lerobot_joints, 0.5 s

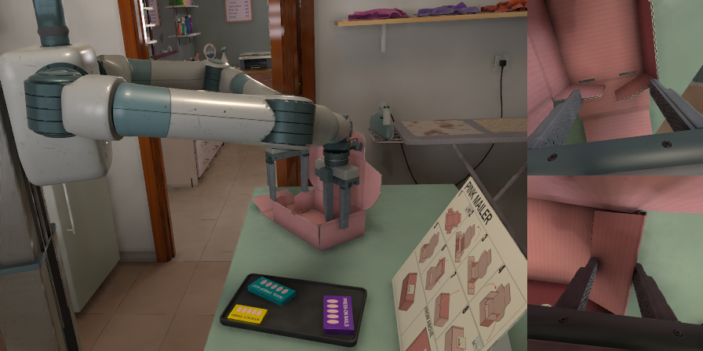R joints 83 19 -102 74 87 -74 40, 692 -98 65, 0 0 -100, 27 -96 -1, 53. L joints 84 26 -101 92 84 -76 -9, 624 108 84, 0 -1 -100, -97 -23 0, 103. Torso joints 798. Base. Camera 228 -1166 610, 23 92 -33, 96 -26 -6
{"right_j1.pos": 82.8, "right_j2.pos": 19.1, "right_j3.pos": -101.6, "right_j4.pos": 73.7, "right_j5.pos": 87.4, "right_j6.pos": -74.5, "right_j7.pos": 40.0, "right_grip.pos": 41, "left_j1.pos": 83.8, "left_j2.pos": 26.1, "left_j3.pos": -100.9, "left_j4.pos": 92.2, "left_j5.pos": 83.9, "left_j6.pos": -76.2, "left_j7.pos": -9.2, "left_grip.pos": 81, "t1.pos": 798.2, "forward.pos": 0.0, "left.pos": 0.0, "turn_left.pos": 0.0}

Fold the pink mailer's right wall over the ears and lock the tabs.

{"right_j1.pos": 82.1, "right_j2.pos": 17.0, "right_j3.pos": -103.6, "right_j4.pos": 71.8, "right_j5.pos": 84.6, "right_j6.pos": -75.0, "right_j7.pos": 40.6, "right_grip.pos": 36, "left_j1.pos": 82.9, "left_j2.pos": 25.8, "left_j3.pos": -101.5, "left_j4.pos": 91.5, "left_j5.pos": 82.8, "left_j6.pos": -75.4, "left_j7.pos": -9.3, "left_grip.pos": 81, "t1.pos": 797.3, "forward.pos": 0.0, "left.pos": 0.0, "turn_left.pos": 0.0}
